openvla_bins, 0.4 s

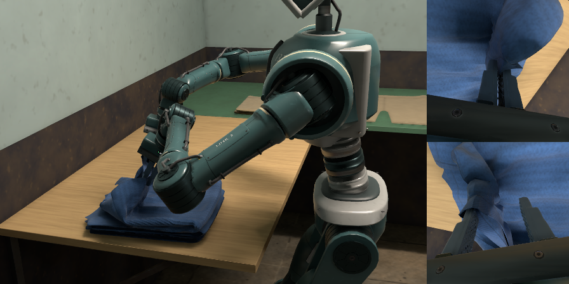R -161 50 1532, -27 92 28, 96 28 0, 54. L -175 100 1419, -45 76 47, -87 -50 -2, 4. Base. Camera 1489, -3 -94 -33

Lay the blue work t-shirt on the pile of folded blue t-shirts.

115 116 133 136 87 100 143 128 128 128 128 128 128 13 128 128 128
